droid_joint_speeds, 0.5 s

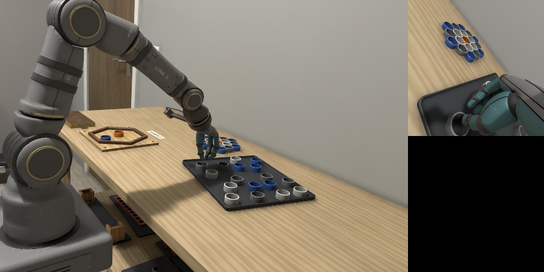R joints -3 10 -1 115 15 19 -20, 514 49 40, 0 1 -100, 98 17 0, 11, tips 13 28 104, 18 51 105, 3 51 105. Torso joints 445. Base. Camera -71 -665 374, 60 75 -28, 79 -60 10

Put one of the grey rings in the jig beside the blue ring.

[-0.02, 0.07, -0.01, 0.02, -0.02, -0.08, 0.03, 0.92, 0.000, 0.006, 0.000, 0.000, -0.007, 0.000, 0.000, -0.005, 0.000, 0.000, 0.000, 0.000, 0.000]
